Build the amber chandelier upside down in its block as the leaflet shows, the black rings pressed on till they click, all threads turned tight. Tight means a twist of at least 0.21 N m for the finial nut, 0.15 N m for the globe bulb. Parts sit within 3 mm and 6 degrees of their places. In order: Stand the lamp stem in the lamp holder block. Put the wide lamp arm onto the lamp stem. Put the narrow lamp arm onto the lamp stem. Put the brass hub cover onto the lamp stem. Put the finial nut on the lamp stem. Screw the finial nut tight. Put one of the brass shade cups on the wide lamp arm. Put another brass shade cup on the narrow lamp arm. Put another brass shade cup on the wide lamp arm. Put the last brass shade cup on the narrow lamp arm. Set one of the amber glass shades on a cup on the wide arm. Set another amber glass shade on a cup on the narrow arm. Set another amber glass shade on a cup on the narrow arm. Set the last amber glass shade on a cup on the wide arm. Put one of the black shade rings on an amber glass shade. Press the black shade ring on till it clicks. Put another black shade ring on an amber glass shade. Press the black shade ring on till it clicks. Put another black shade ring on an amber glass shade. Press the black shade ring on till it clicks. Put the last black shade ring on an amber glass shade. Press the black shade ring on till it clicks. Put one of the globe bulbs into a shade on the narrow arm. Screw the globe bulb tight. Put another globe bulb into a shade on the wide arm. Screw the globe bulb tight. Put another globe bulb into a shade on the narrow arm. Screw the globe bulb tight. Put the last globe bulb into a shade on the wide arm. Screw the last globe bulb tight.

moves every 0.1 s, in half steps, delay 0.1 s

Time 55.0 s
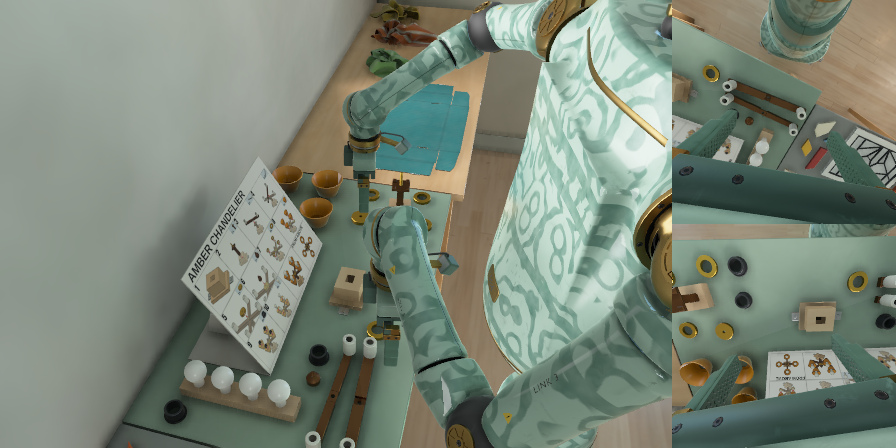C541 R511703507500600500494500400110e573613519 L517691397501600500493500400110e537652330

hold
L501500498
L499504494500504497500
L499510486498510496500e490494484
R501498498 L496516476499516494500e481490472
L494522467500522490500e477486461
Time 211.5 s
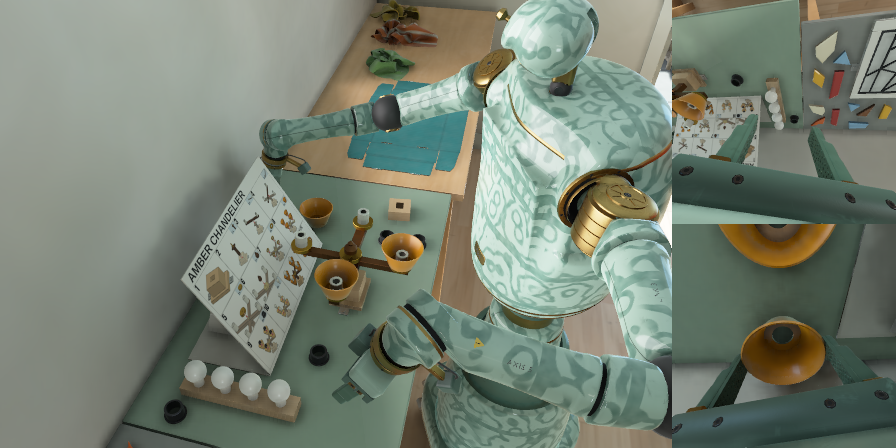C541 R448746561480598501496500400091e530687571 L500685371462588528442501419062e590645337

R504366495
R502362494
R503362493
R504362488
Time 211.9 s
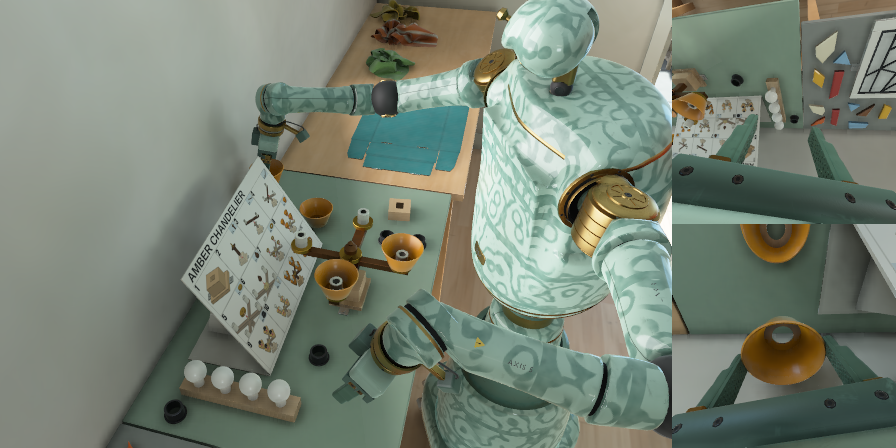C541 R448719560480598501496500400091e529679576 L500685371462588528442501419062e590645337

R508366484
R511372473
R518390455500500500500
R523414436
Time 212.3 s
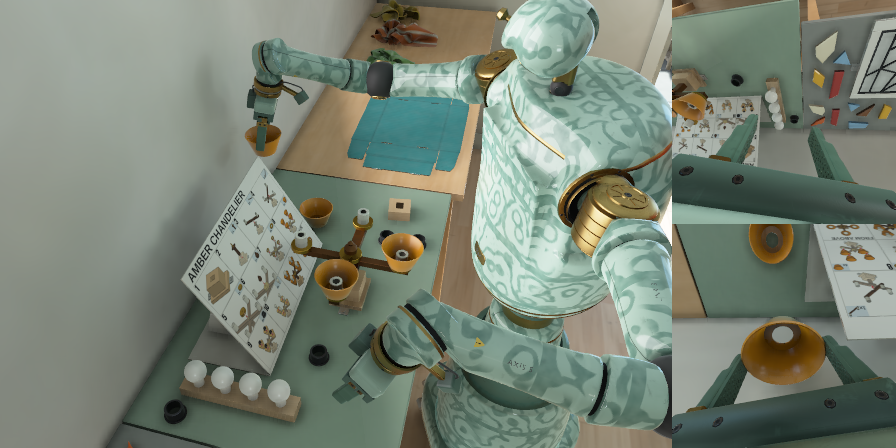C541 R450692556480598501496500400091e524666577 L500685371462588528442501419062e590645337

R531448417
R536476398
R542492385
R545502382e481492469
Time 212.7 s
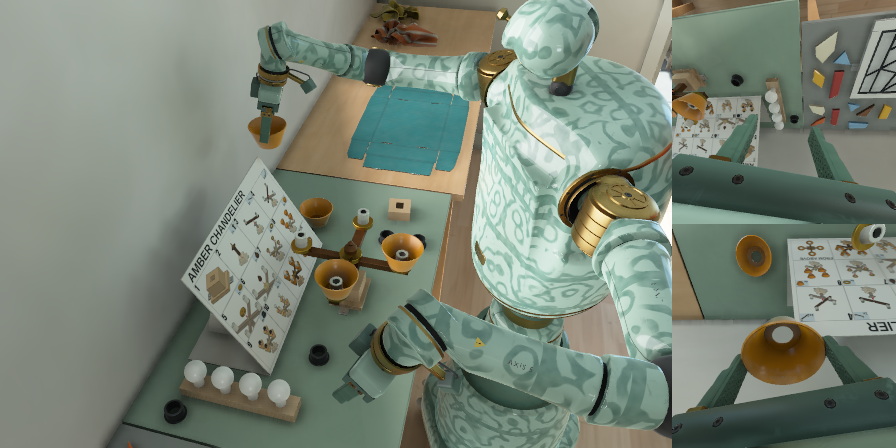C541 R456680540479598502496501400091e521658575 L500685371462588528442501419062e590645337

R543520390e482508465
R537540404e485522462
R535564410e489538460
R535582410e491552454
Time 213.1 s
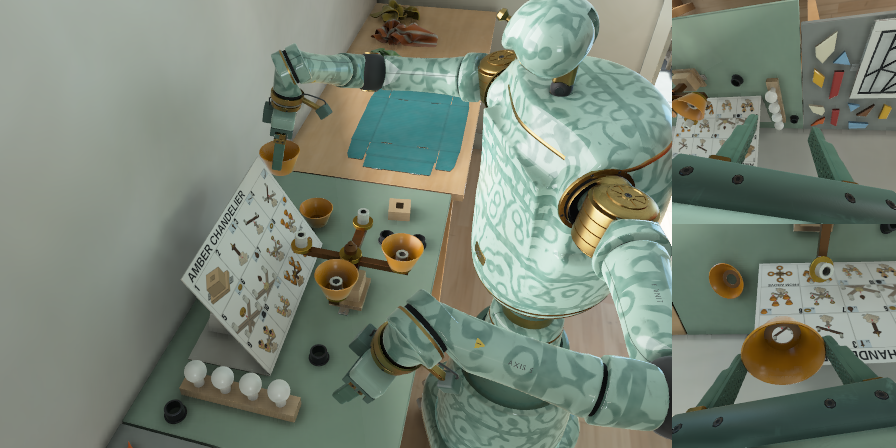C541 R464684517480598502496501400091e517659567 L500685371462588528442501419062e590645337

R533588411e493558451
R530580419e498556452
R524568442
R514552467
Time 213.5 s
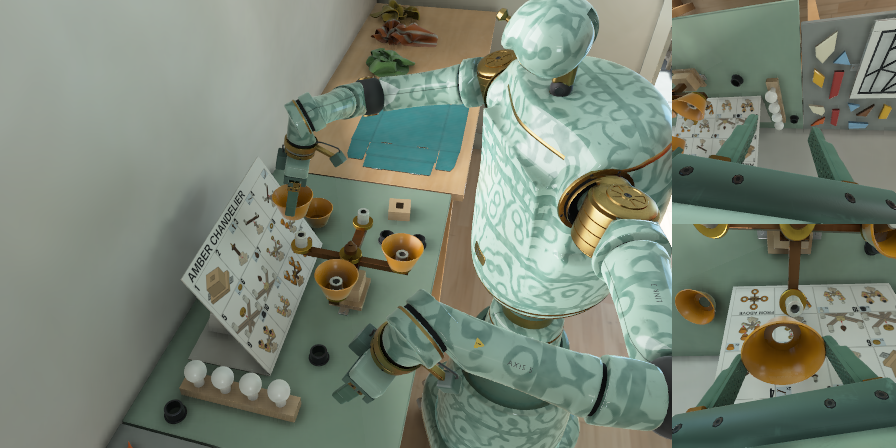C541 R471702498480598502496501400091e516670557 L500685371462588528442501419062e590645337

R507530488
hold
hold
R500498500
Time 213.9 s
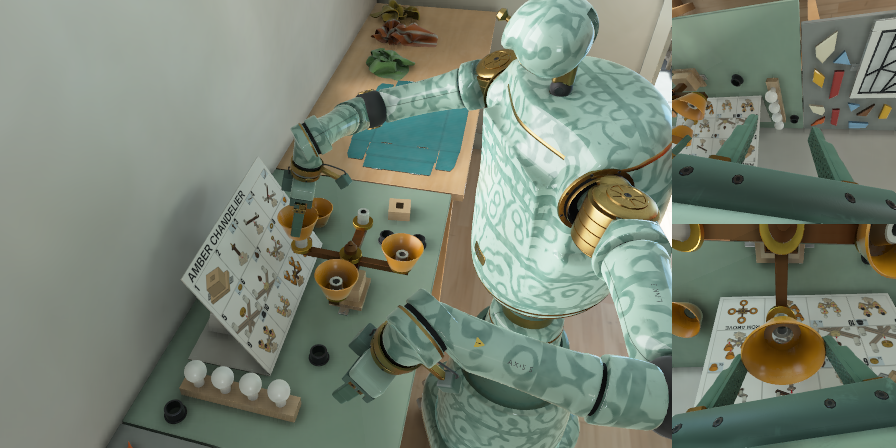C541 R472709494480598501496500400091e517675554 L500685371462588528442501419062e590645337

hold
R504502501
R507504501
R507506501
R503508500
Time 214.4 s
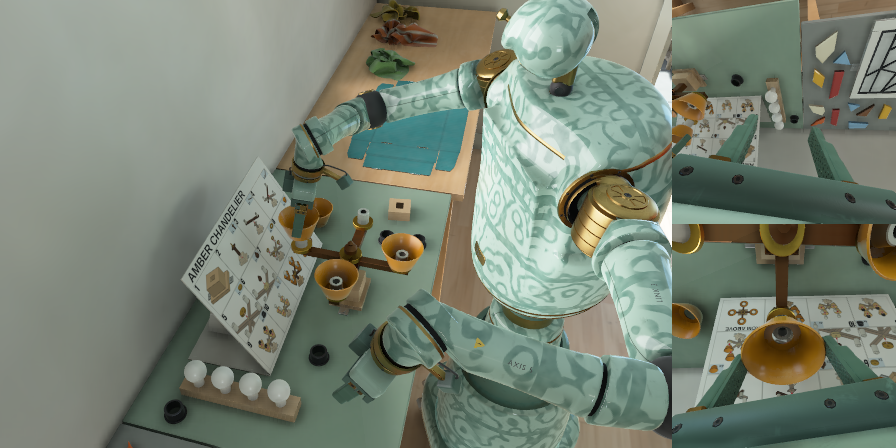C541 R473710494480598501496500400091e517676555 L500685371462588528442501419062e590645337

R502510501
R500510500
R500510500
R501510498
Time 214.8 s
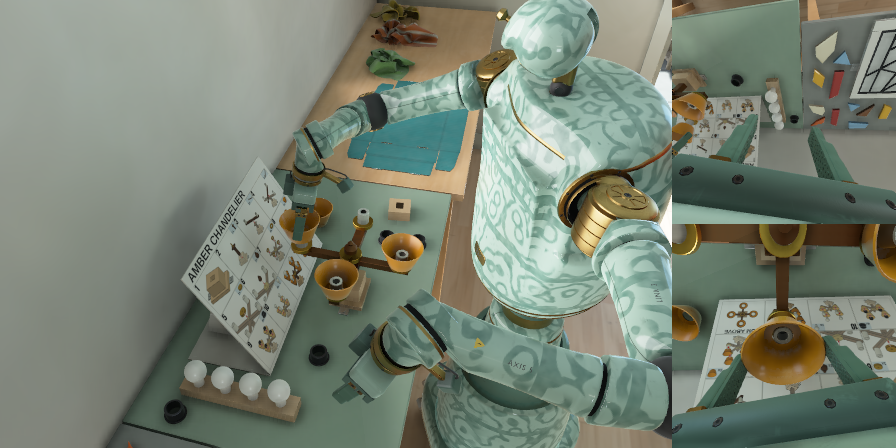C541 R473712494480598501496500400091e518677555 L500685371462588528442501419062e590645337

R502510501
R502510501
R502510501
R500510500
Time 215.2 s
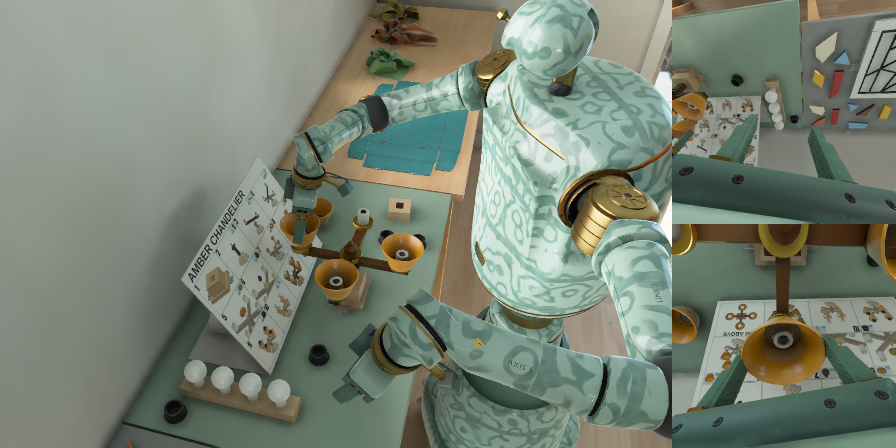C541 R473715494480598501496500400091e518679555 L500685371462588528442501419062e590645337

R500508500
R502508501
R502510501
R502510501500500500515
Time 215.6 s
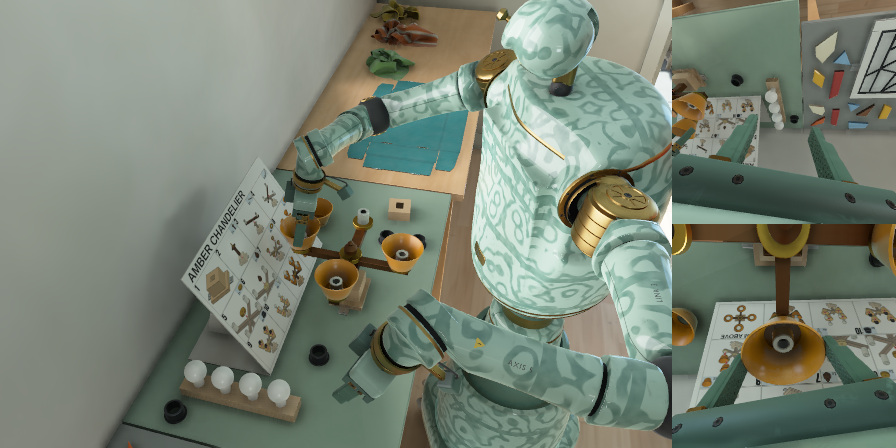C541 R473717494480598501496500400091e519680554 L500685371462588528442501419062e590645337

R501506498
hold
hold
hold
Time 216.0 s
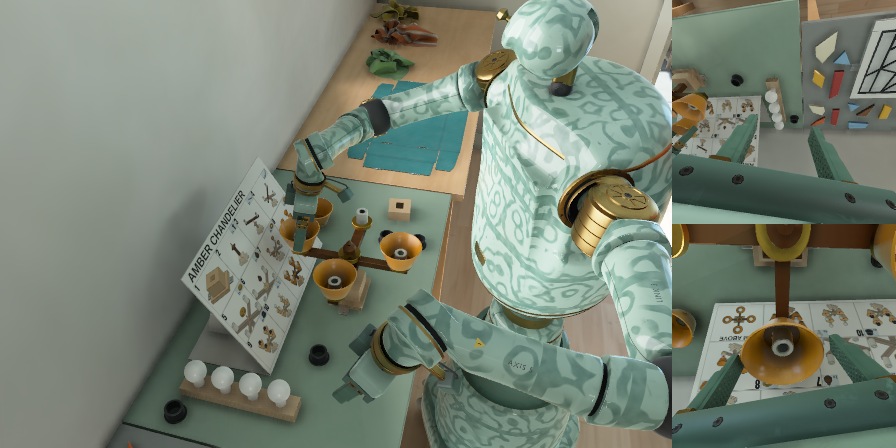C541 R473718494480598501496500400106e519681554 L500685371462588528442501419062e590645337

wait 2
R502472504
R501448508e491474508
R504450524498500499500
R506468543498500496500
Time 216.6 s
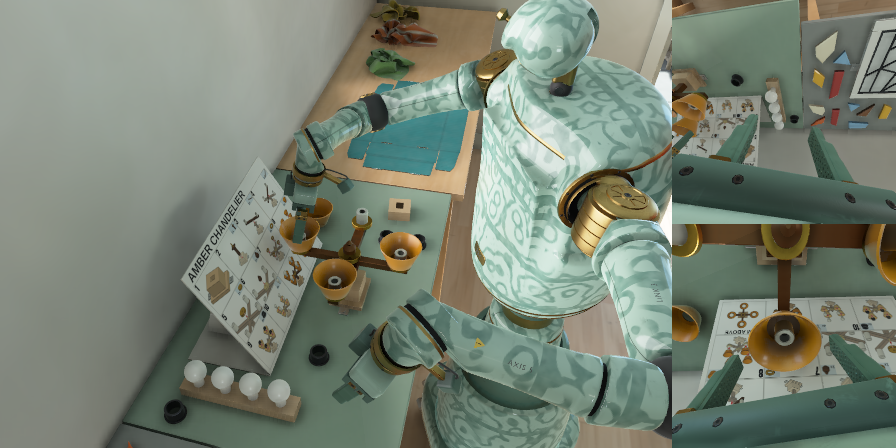C541 R473712495480598501496500400106e518678555 L500685371462588528442501419062e590645337

R509484574499500492500
R512494600500500490500
R515500618500502487500e541494582
R516506623500502487503e550498582
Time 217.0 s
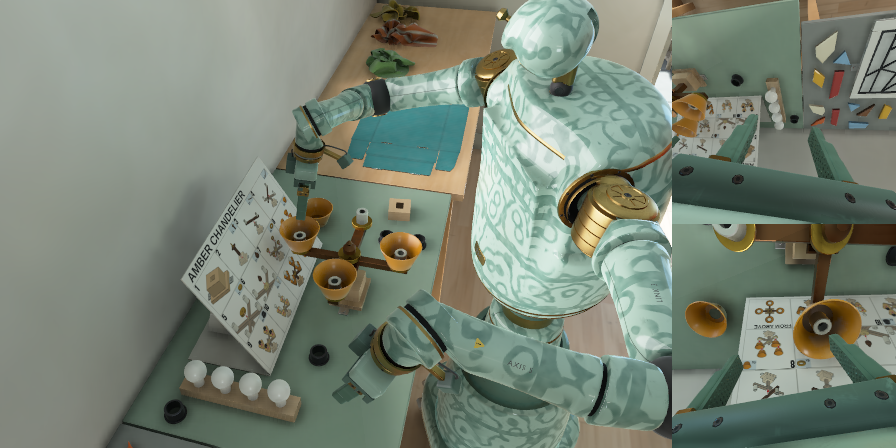C541 R475709512485599500496500400106e521674567 L500685371462588528442501419062e590645337

R516524623500500487500e555504575
R515540618500500487504e558510565
R513548611500502490500e555512553
R512552603500502490500e550512543
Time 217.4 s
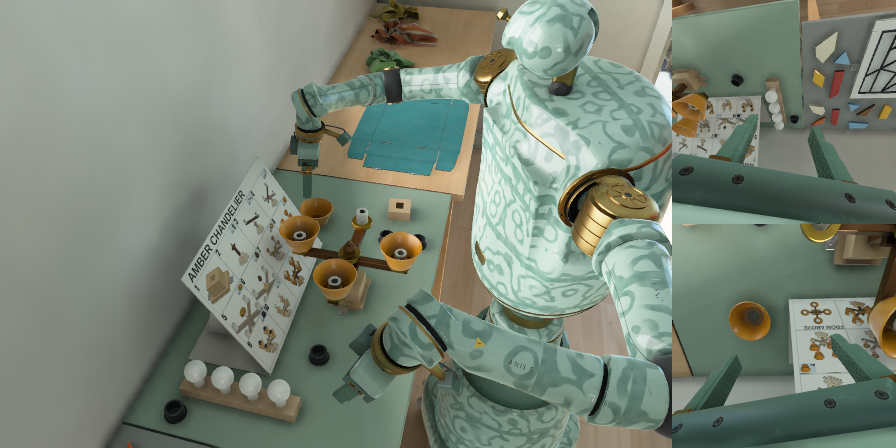C541 R478715538494600500496499400110e533675583 L500685371462588528442501419062e590645337

R511560576501500493500
R507570549501500496500
R503586525
R503596513501500498500
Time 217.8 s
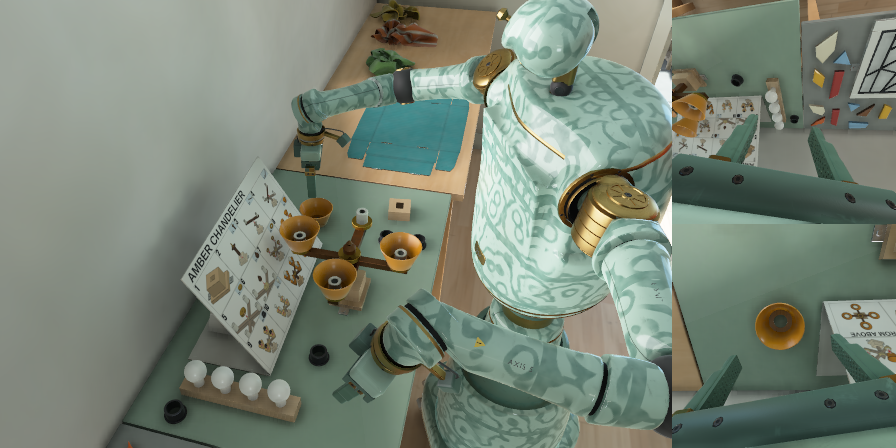C541 R480728552499600500495500400110e542679590 L500685371462588528442501419062e590645337

R502584504
R502560501
R501532498
hold
